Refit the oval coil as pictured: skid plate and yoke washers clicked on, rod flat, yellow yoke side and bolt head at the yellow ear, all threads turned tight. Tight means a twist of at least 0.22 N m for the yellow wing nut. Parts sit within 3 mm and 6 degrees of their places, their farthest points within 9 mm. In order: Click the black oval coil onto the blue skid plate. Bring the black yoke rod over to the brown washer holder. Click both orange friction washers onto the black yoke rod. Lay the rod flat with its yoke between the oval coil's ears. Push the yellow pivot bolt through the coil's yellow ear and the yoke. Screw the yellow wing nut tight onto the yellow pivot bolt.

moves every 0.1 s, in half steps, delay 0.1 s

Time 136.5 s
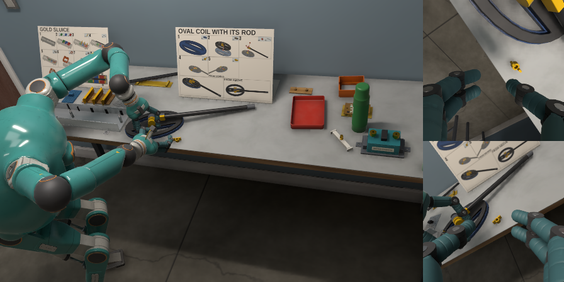C544 R406769541528545585580538453045t500468645i512531647m488531646e360711430 L395784567527596498573480566032t500525645i512476646m488476646e358739640

R472514506501470478500 L522510510493466503500
R473514508501468479500 L522512510493466503500
R473516508501468479500 L524512509490464502500
R475516507502470477500 L524512509490464502500
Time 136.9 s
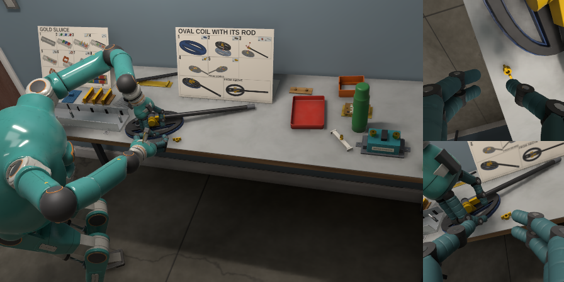C544 R400772542515541590594524474045t500468645i512531647m488531646e362719428 L400787569525597499554487583032t500525645i512476646m488476646e358742640

R474514506502470477500 L522510510493466503500
R474514506501470479500 L524510509493466503500
R473514508501470479500 L524512509493466503500
R477512508500476482500 L522512510493466503500
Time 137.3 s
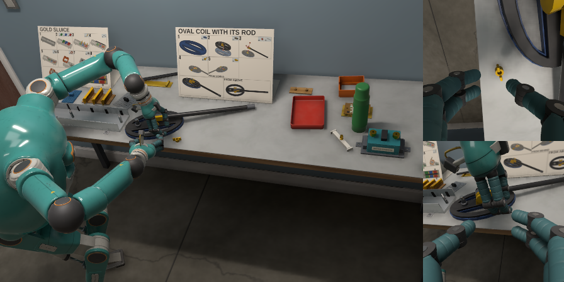C544 R393775544500538592600508496045t500468645i512531647m488531646e364728426 L405789571523597499530494595032t500525645i512476646m488476646e359744639

R486508504501484488500 L521510508493466503500
R492504502501490493500 L519508507493472503500
L513506505495482503500
L506502504497490499500
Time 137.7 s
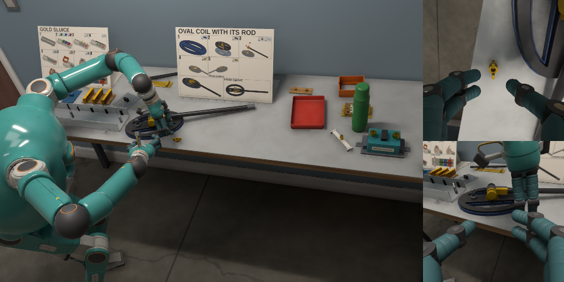C544 R391777544493538592600500508045t500468645i512531647m488531646e365732425 L409791573521598499508499600032t500525645i512476646m488476646e359746638

hold
L500500500500500500500
hold
hold
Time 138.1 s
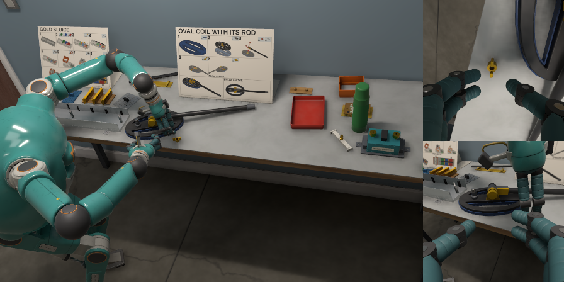C544 R390777544493538592600500508045t500468645i512531647m488531646e365732425 L410791573521598499505500600032t500525645i512476646m488476646e359746638

L500506500
L501514497
L503526496500502500500
L505534497
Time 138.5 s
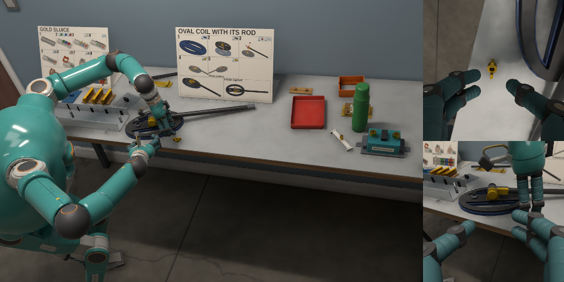C544 R391777544493538592600500507045t500468645i512531647m488531646e365732425 L410794573521598499505500600032t500525645i512476646m488476646e359747638

L506536499500502500500
L505534497
L505530497500502500500
L506528499
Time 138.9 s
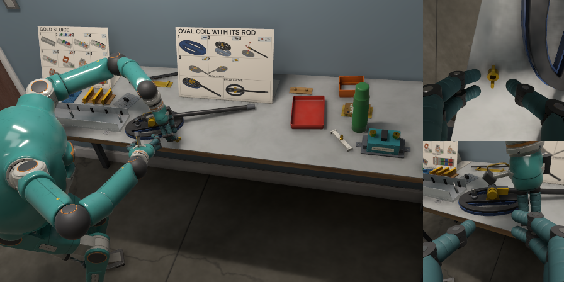C544 R391777544493538592600500507045t500468645i512531647m488531646e365732425 L411801572521598499507500600032t500525645i512476646m488476646e360751637

L504524500
L503518501
hold
hold
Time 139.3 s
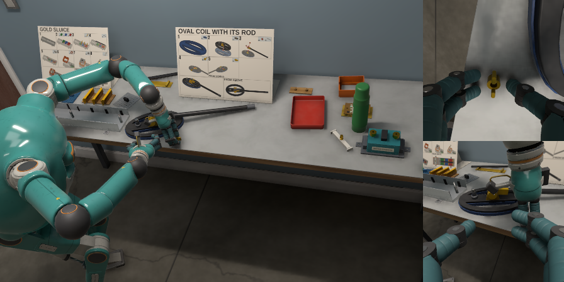C544 R390777544493538592600500507045t500468645i512531647m488531646e365732425 L412805572521598498507500600031t500525645i512476646m488476646e360753637

hold
Lt500496501i500503501m500504501
hold
Lt500496500i500504501m500505500
L501506502t500494499i500505500m500506499
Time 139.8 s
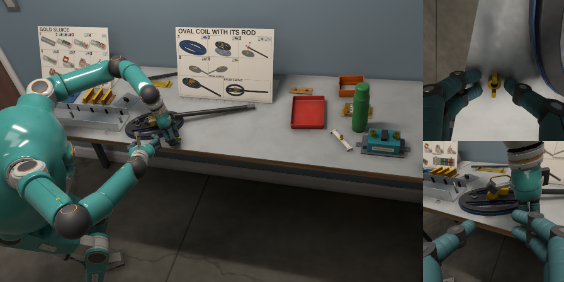C544 R390777544493538592600500507045t500468645i512531647m488531646e365732425 L412805572521598498507501600026t500521646i512478647m488480647e360753637

R501500502 Lt500494500i500505500m500506500
Lt500495500i500505500m500505500
Lt500496500i500505500m500505500
Lt500495500i500505500m500506500
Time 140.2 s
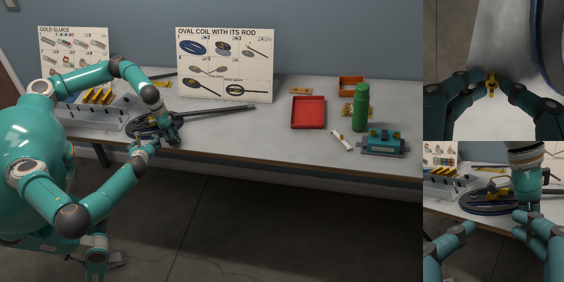C544 R390777544493538592600500507045t500468645i512531647m488531646e365732426 L412805572521598498507501600015t500515645i512481646m488486647e360753637

Lt500495500m500506500
Lt500501500i500504500m500500499
Li500504500m500500499
Li500504500
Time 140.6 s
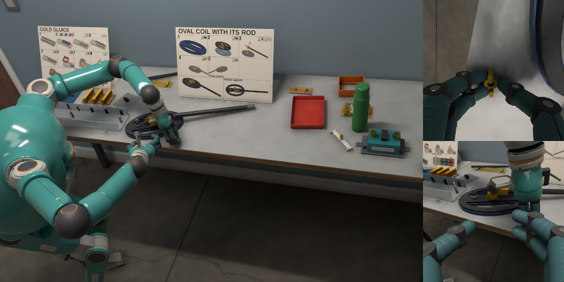C544 R390777544493538592600500507045t500468645i512531647m488531646e365732426 L412805572521598498507501600012t500515646i512485646m488487647e360753637

Li500504501
Lt500499500
Li500504501
Li500505500
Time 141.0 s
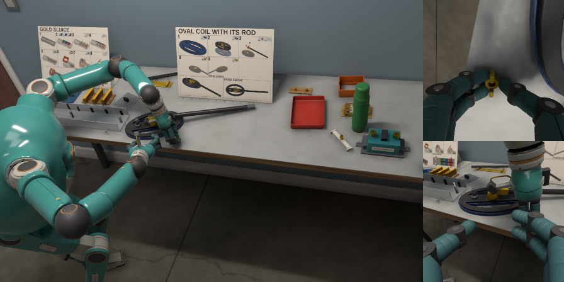C544 R390777544493538592600500507045t500468645i512531647m488531646e365732426 L412805572521598498507501600011t500515646i512487647m488487647e360753637

Li500506500
Lt500495498i500503499m500503499
Lt500491497i500505498m500506498
Lt500488495i500507497m500509497
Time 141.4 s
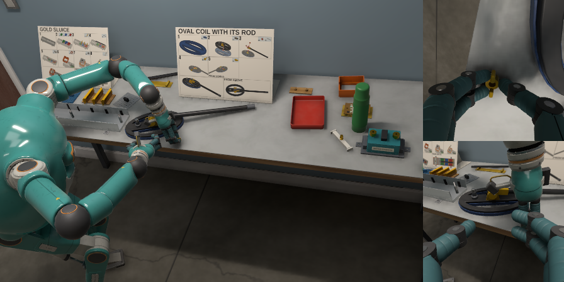C544 R390777544493538592600500507045t500468645i512531647m488531646e365732426 L412805572521598498507501600009t500514645i512488647m488488647e360753637

Li500508497
hold
Li500508497
hold
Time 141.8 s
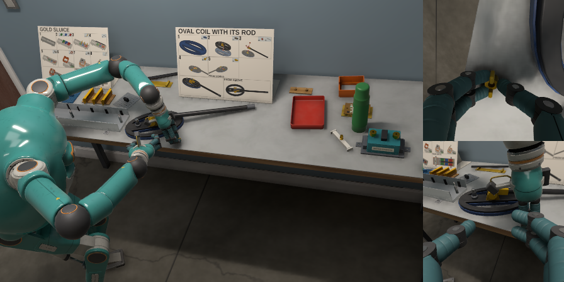C544 R390777544493538592600500507045t500468645i512531647m488531646e365732426 L412805572521598498507501600007t500513645i512489646m488488646e360753637

hold
L499498503
L499490503
L501478502500500500500t500492497i500507498
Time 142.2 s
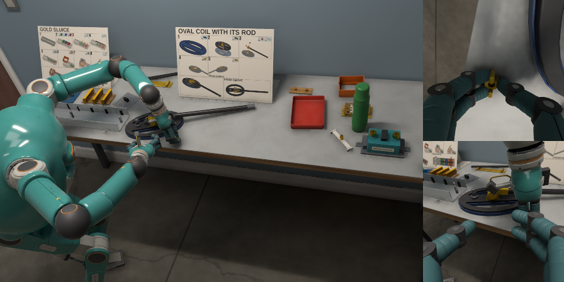C544 R391777545493538592600500507045t500468645i512531647m488531646e365732426 L412804572521598498507500600007t500513645i512489646m488488647e360753637

L500468500t500493497i500505498m500506497
L500470500
L500480500m500506498
L500490500i500506498
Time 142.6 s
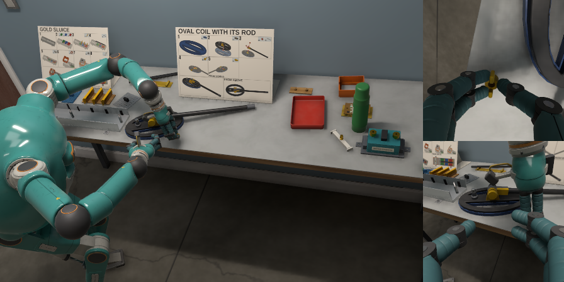C544 R391777545493538592600500507045t500468645i512531647m488531646e365732426 L412799572521598498507500600008t500513645i512489646m488488646e360750637

hold
L500500500
hold
hold
L499494503497496504500
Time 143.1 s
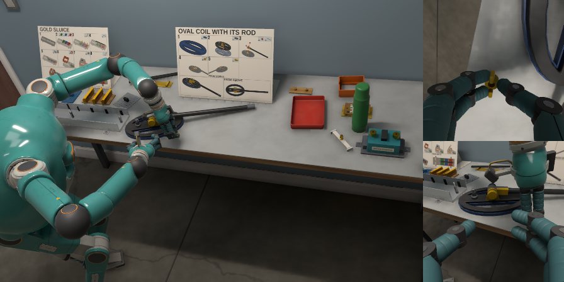C544 R391777545493538592600500507045t500468645i512531647m488531646e365732426 L412798572521598498507500600008t500513645i512489647m488488647e360750637

L497488508494492507500
L493478514490486511500
L490468520486482518500
L487462524483478521500
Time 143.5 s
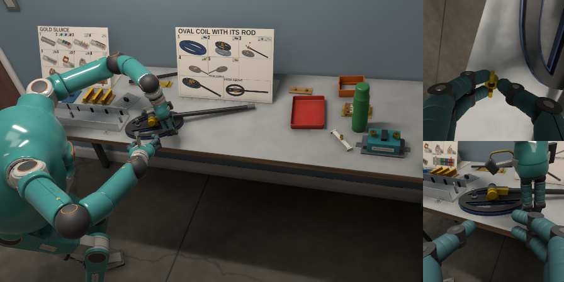C544 R391777545493538592600500507045t500468645i512531647m488531646e365732426 L410794575512599493497507600008t500513645i512489647m488488647e359748639

L488462526483476521500
L488462526483476521500
L488462526483476521500
L488462526483476521500
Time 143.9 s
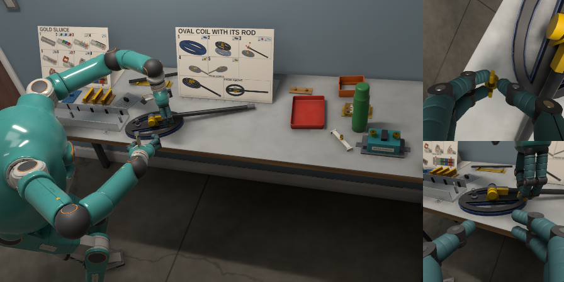C544 R391777545493538592600500507045t500468645i512531647m488531646e365732426 L407785580499598481477518596008t500513645i512489647m488488647e356746643

L488462526482478522500
L488462526482478522500e487486519
L488462526483476521500e485480520
R499504507 L487464524484476523500e482474522
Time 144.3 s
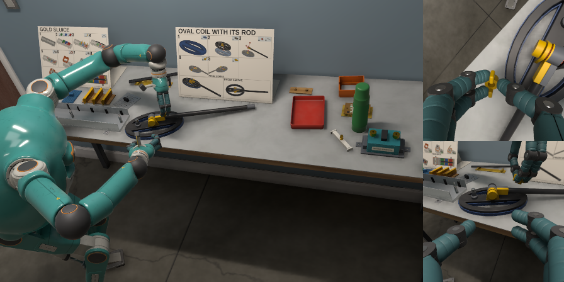C544 R391777545493538592600500507045t500468645i512531647m488531646e365732425 L404777586488594467457525587008t500513645i512489647m488488647e353744648

R499508521 L487468524484476523500e480472523
R496516539e528522522 L488474526483476521500e478480524
R495522555e540530534 L488476526481476520500e479488525
R493532574e553532552 L486484526482476522500t500494498m500507497e477494526
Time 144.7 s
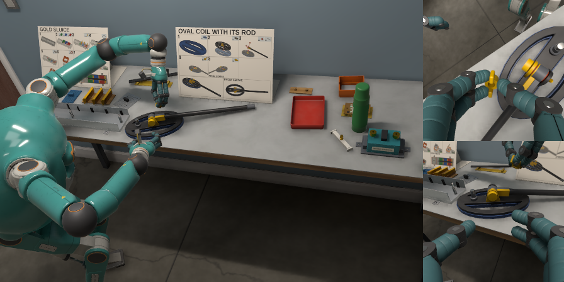C544 R390780552493538592600500508045t500468645i512531647m488531646e371736430 L401770591481586453438527574008t500513645i512489647m488488647e348739653

R492534587e560528571 L486486526483476521500e472494529
R490538593e560520580 L486494526483478521500e472502529
R490534593e554510587 L486500526482478522500e473506528
R492532581 L488506526482476522500e470498530
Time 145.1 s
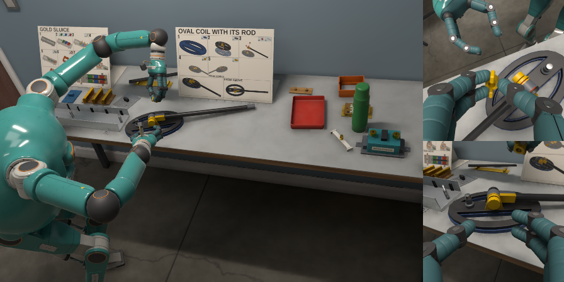C544 R387788572493538592600500508045t500468645i512531647m488531646e383741448 L398769596477575438422524558008t500513645i512489646m488488646e342739659

R493524565 L488508526483476521500e463488529
R495518542 L486514526483476521500e463492529
R498508525 L486516526483476521500e463494529
R498510510e505502511 L485530525484476523500e465502525
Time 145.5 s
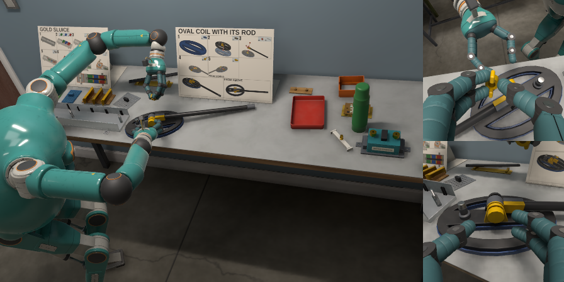C544 R386792582493538592600500508045t500468645i512531647m488531646e388741459 L395771601479563425409516539008t500513645i512489646m488488646e334737665

L487530524483476521500e465506521
L485532525483476519500e467512524
L483534526483476519500e467512524
L484538527483476521500e467514520
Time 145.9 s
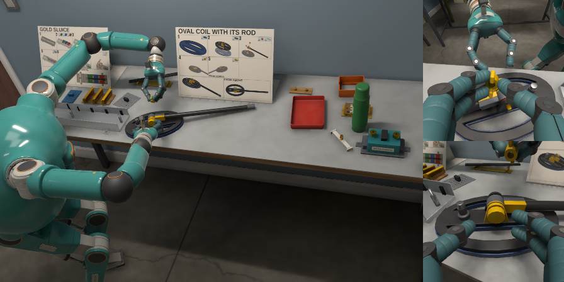C544 R386792583493538592600500507045t500468645i512531647m488531646e388741460 L391778606485550415402506520008t500513645i512489646m488488646e326739670

L486538526483476521500
L485538525483478521500
L485538525483478521500
L483536526483476521500
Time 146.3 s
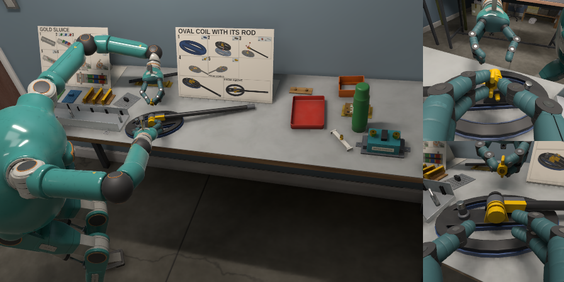C544 R386792583493538592600500507045t500468645i512531647m488531646e388741460 L388786612494536407400491503008t500513645i512489646m488488646e320743674

L483536526483476521500
L485534525483478521500
L486534522484478518500
L490526516489484514500
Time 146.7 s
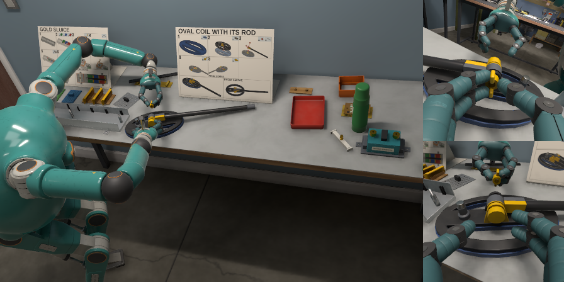C544 R386792583493538592600500507045t500468645i512531647m488531646e388741460 L385793616506524403404475488008t500513645i512489646m488488646e313746676

L493516510493490510500
L497506504
hold
L500500500500500500500
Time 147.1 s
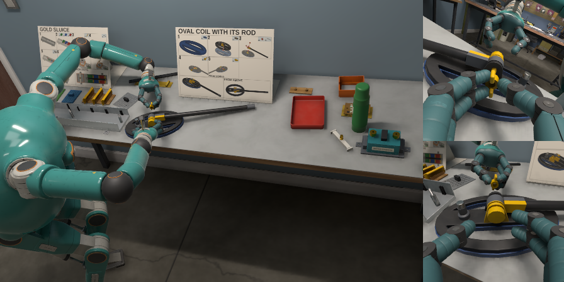C544 R386792583493538592600500507045t500468645i512531647m488531646e388741460 L384795618509522403406471484008t500513645i512489646m488488646e312747677

hold
Rt500502500i500498500m500498500 Lt500492497
R501502502501500497500t500503500i500497500 Li500506498
R500502504500500491500t500502500i500498500 Lt500491497
R499504507500500482500t500504499i500496499m500497499 Lm500507497
R498504510502500475500t500500501i500499500m500499500
R496506511503500470500i500501500
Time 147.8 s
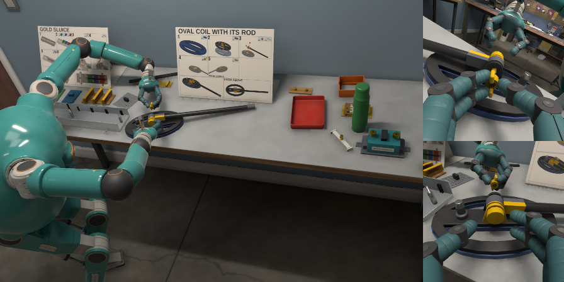C544 R386793584497537593599490507039t500472645i512527646m488528646e389738463 L384795618509522403406471484007t500513646i512489647m488488646e312747677

R497508512503500468500t500499501e505462540 Le500498500
R497508512502500466500i500501500
R497506512503500468500e503464545
R499508516501500478500e502474547
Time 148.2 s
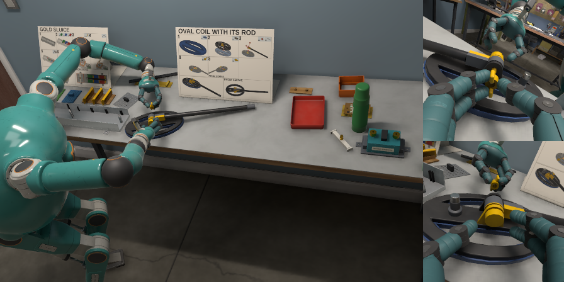C544 R385794586506535594594466507040t500471646i512528647m488528646e390730472 L384795618509522403406471484007t500513646i512489647m488488646e312747677

R499510521499500485500e503484545
R500508520500500491500e503494534
R503504516
R502506508
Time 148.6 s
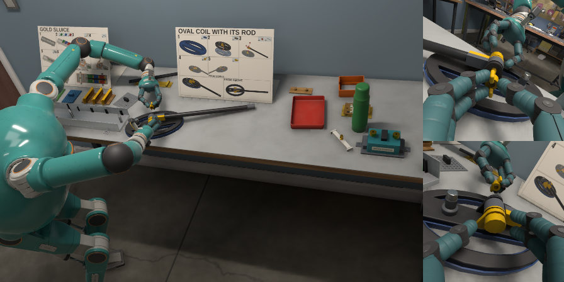C544 R385796590509533594590456507040t500471646i512528647m488528646e390729479 L384795618509522403406471484007t500513646i512489647m488488646e312747677

hold
hold
Rt500505499i500496500m500496500
R501500502t500506499i500495500
Rt500506500i500495500m500495500
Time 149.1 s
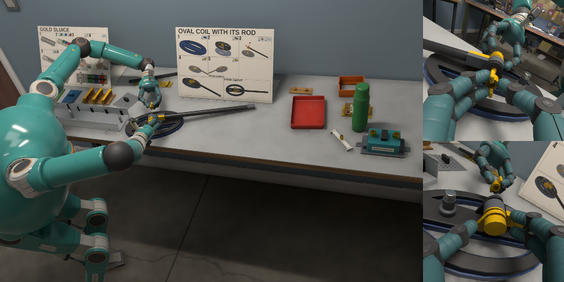C544 R386796591509533594590457507036t500473645i512527646m488527646e390729480 L384795618509522403406471484007t500513646i512489647m488488646e312747677

Rt500504500i500495500m500495500
Rt500504500i500495500m500496500
Rt500505500i500495500m500496500
Rt500505500i500495500m500495500
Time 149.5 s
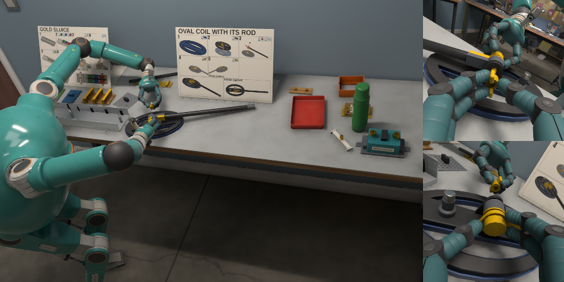C544 R386796591509533594590457507025t500479645i512521646m488522646e390729480 L384795618509522403406471484007t500513646i512489647m488488646e312747677

Rt500499500i500495500m500501500
Rt500499500i500495500m500501500
Rt500506498i500498499m500496499
Rt500512497i500495498m500492498
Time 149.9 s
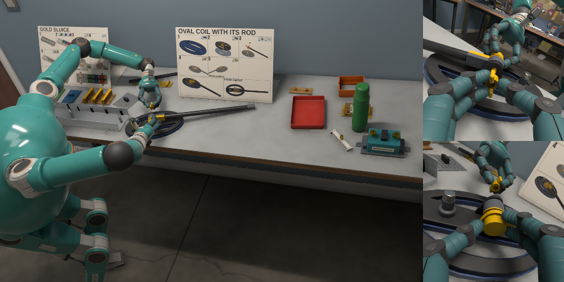C544 R386796591509533594590457507024t500479646i512517647m488522647e390729480 L384795618509522403406471484007t500513646i512489647m488488646e312747677

Rt500510497i500496498m500493498
Rt500509497i500494498m500493498
Rm500492498
hold
R501500502t500509497 L500502496499500498500
Ri500493498 L500504491498500496500
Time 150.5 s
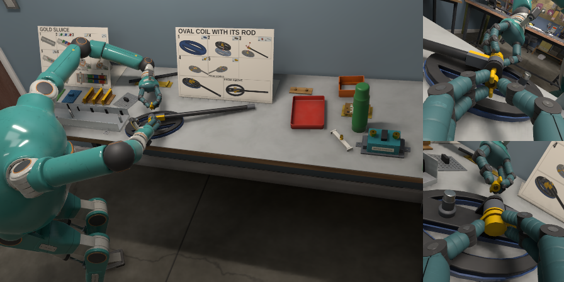C544 R386796591509533594590457507021t500481645i512518647m488521647e390729480 L384795618509522403406471484007t500513646i512489647m488488646e312747677

L501506488497502495500
R501502502 L500508487497502493500
R501506502 L501508484497502493500
R500510500t500510496i500493497m500491497 L501508484497502493500
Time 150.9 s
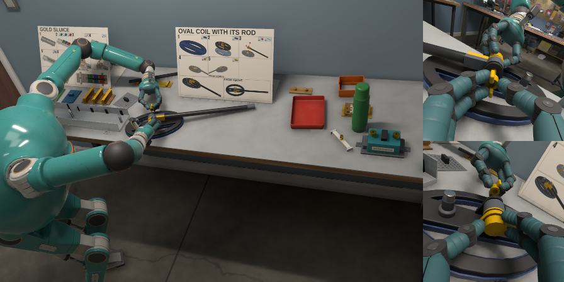C544 R386796591509533594590457507021t500481645i512518647m488521647e390729480 L384796615509519402404475486007t500513646i512489647m488488646e313749677

R500514500t500511496i500492497m500490497 L500506487497502493500
R500516500t500512495i500490496m500489496 L500506491
L502504495499500498500
Rt500511496
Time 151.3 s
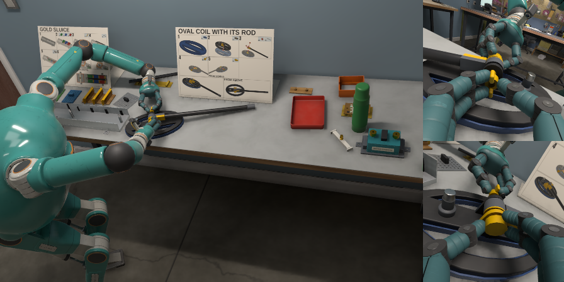C544 R386797591509532594590456506020t500482645i512519646m488521647e391730480 L384797612509517402403478487007t500513646i512489647m488488646e314750676

hold
hold
L501500502
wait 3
L503500501499504498500
L504500500498508496500
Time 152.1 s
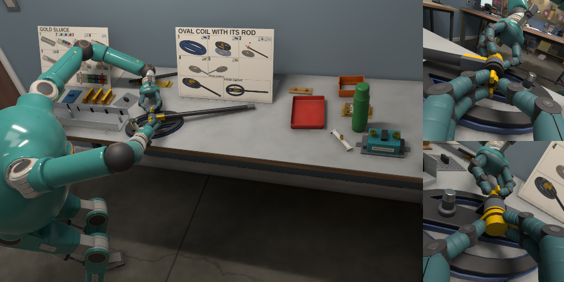C544 R386797592509532594590456506020t500483645i512519646m488521646e391730480 L384797612508516402403479488007t500513646i512489647m488488646e314750676

L505502496
L503502492
L500500491499502498500
L500500491498502496500
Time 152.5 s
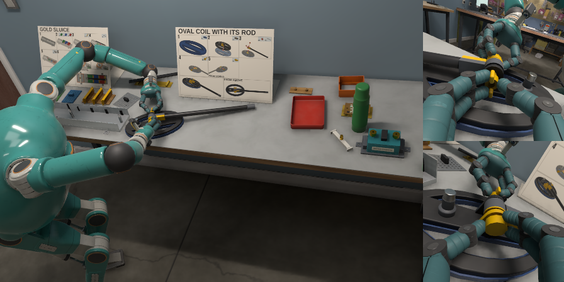C544 R386797592509532594590456506020t500483645i512519646m488521646e391730480 L385797611505516401402481492007t500513646i512489647m488488646e316751676

L501502493499500489500
L500502496501500479500t500491496i500507497m500507498
L500502496502500471500t500489495i500508497
L501502497502500466500t500488494i500509496m500508497
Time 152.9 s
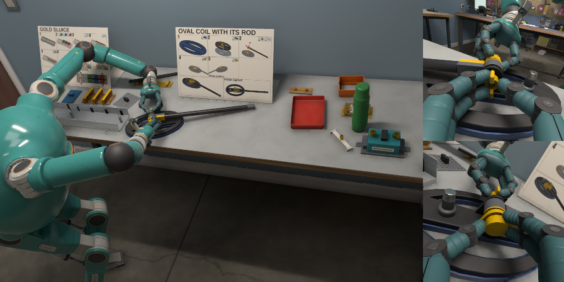C544 R386797592509532594590456506020t500483645i512519646m488521646e391730480 L385797610508515401400495491007t500513645i512489646m488488646e314752676

L501502497502500466500t500488494i500510496m500509497
L501502497502500466500
L501502497502500466500
L501502497501500469500
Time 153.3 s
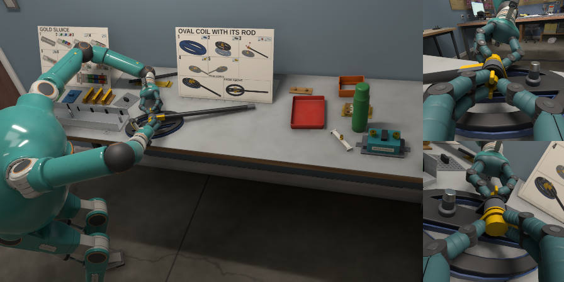C544 R386797592509532594590456506020t500483645i512519646m488521646e391730480 L385797610512514402402520491007t500512645i512489646m488488646e312753677

L501502497501500478500
L501500497500500487500
L501502497501500493500
L501502497
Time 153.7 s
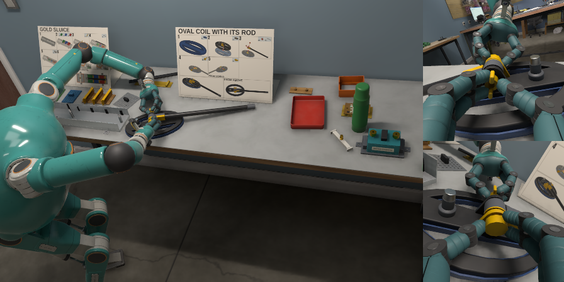C544 R386797592509532594590456506020t500483645i512519646m488521646e391730480 L385798610513513402406532491007t500512645i512489646m488488646e311753677

hold
hold
Lt500494497i500505498m500505498
Lt500501500i500501500m500501500
Lt500501500i500498500m500498500
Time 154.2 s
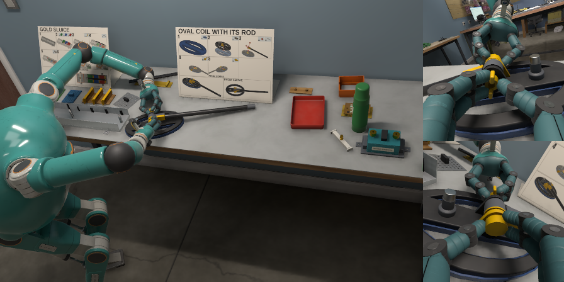C544 R386797592509532594590456506020t500483645i512519646m488521646e391730480 L385798610513513402406532491008t500514645i512489646m488488646e311753677

Lt500502500i500497500m500497500
Lt500503500i500496500m500496500
Rt500510497i500488496m500488496 Lt500508500i500490500m500491500
Lt500513500i500482500m500486500
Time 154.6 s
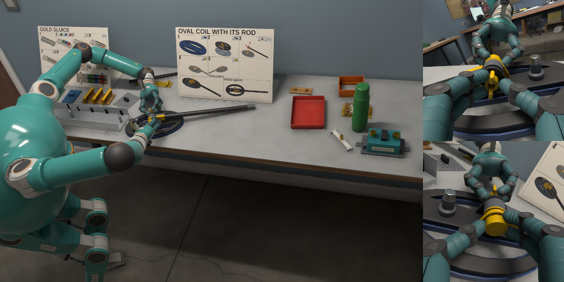C544 R386797592509532594590456506020t500483645i512519646m488521646e391730480 L385798610513513402406532491017t500518645i512484646m488484646e311753677

L501500502i500486500
Lt500507500i500493500
hold
hold
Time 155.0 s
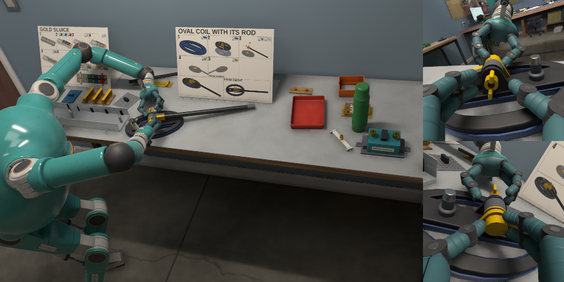C544 R386797592509532594590456506020t500483645i512519646m488521646e391730480 L385797610513513402406532491040t500529645i512472646m488472646e311753677

L501502502
L502502504
hold
L502500504
L504500503503498501500
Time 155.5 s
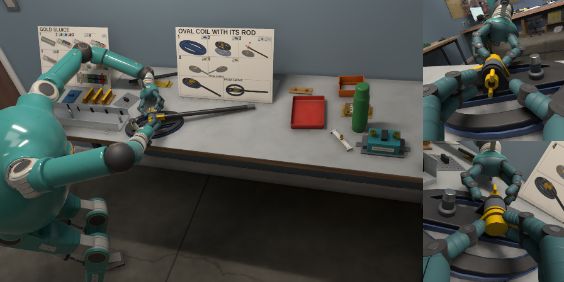C544 R386797592509532594590456506020t500483645i512519646m488521646e391730480 L385798611513513402406532491040t500529645i512472646m488472646e311753677

L506500504511498504500
L508500503516496506500
L512500503519494507500
L513500505521494508500
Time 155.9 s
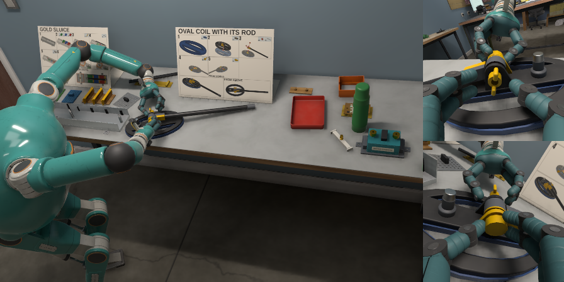C544 R386797592509532594590456506020t500483645i512519646m488521646e391730480 L386798611516524404405529492040t500529645i512472646m488472646e311750677

L512498503519496507500
L508500503513498505500
L508504503508500503500
L514510502
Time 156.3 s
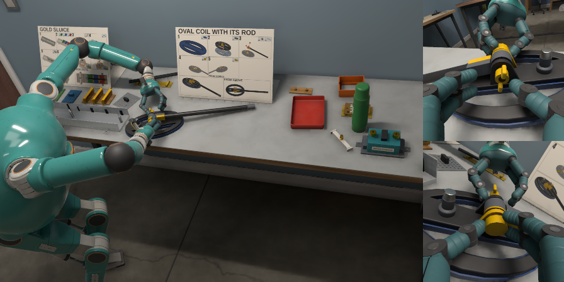C544 R386797592509532594590456506020t500483645i512519646m488521646e391730480 L388798612516534408404527493040t500529645i512472646m488472646e311747677

L518512500
L521508501
L522502501
L523496502
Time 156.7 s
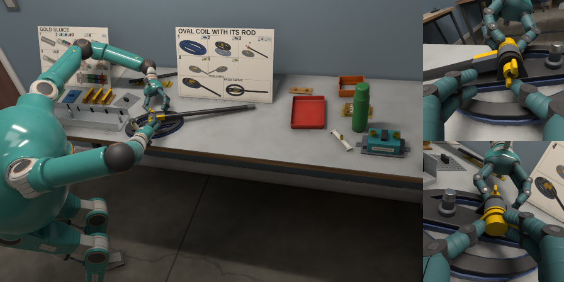C544 R386797592509532594590456506020t500482645i512519646m488521646e391730480 L392800612516535408404526494041t500530645i512472646m488472646e315749676

L522490501
L521486501
L513482500t500497500
L508476498
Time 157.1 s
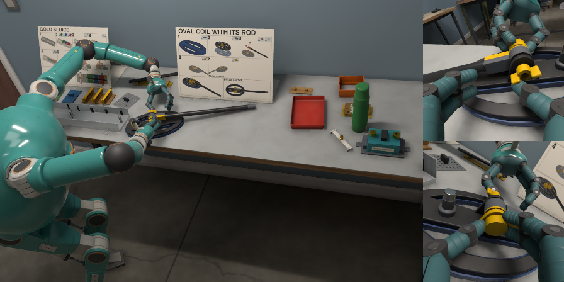C544 R386797592509532594590456506021t500482645i512519646m488521646e391730480 L396797612516535408404527494042t500531646i512472646m488472646e317749675

L501474497t500496499
L492474497498500501500
L486482498t500499500
L482486500t500501500
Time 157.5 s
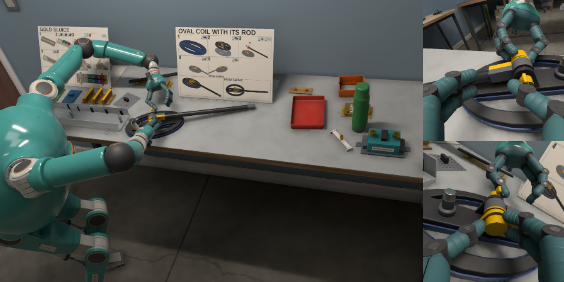C544 R386797592509532594589456506020t500482645i512519646m488521646e391730480 L395792612516535408404527493037t500526645i512472646m488472646e315747676

L479492499t500503501
L478498499
L479504499t500504501
L479510499t500505501
